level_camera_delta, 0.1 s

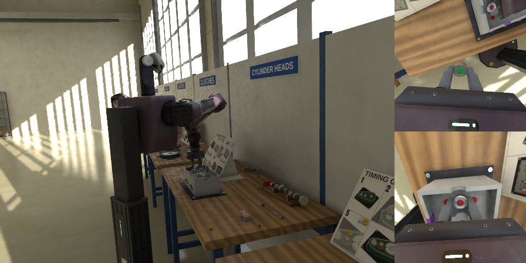R -35 479 1755, 0 100 0, 96 0 26, 30. L -200 316 1884, 12 99 -2, -19 0 -98, 31. Base. Camera 579, -1 13 99, 100 6 0

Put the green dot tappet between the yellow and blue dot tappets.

R500501499500500500512 L500500500500500500491 B500500500
